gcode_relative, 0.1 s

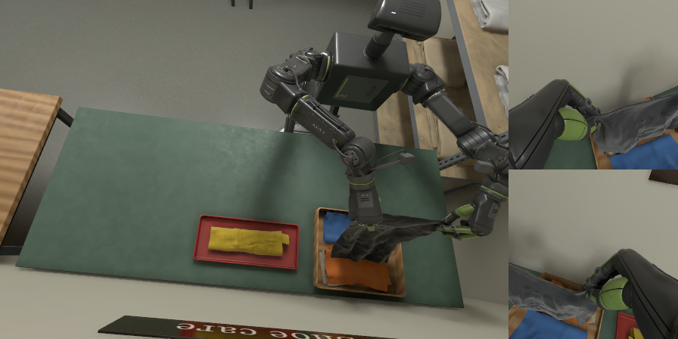R 632 -37 346, 16 49 -85, 98 -1 17, 0, tips 13 43 124, 24 48 125, 7 50 127, -10 43 56, -22 42 51. L 628 165 346, 18 -36 -92, -98 0 -19, 0, tips 15 -45 124, 24 -49 125, 6 -49 126, -10 -43 56, -22 -42 51. Base. Camera 762 -414 1005, -34 4 -94, -10 99 8

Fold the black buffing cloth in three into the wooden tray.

T1 G91 G1 X-3.2 Y-0.1 Z-0.6
T2 G91 G1 X-3.7 Y0.3 Z0.1 A0.2 B0.2 C0.0 S0.0
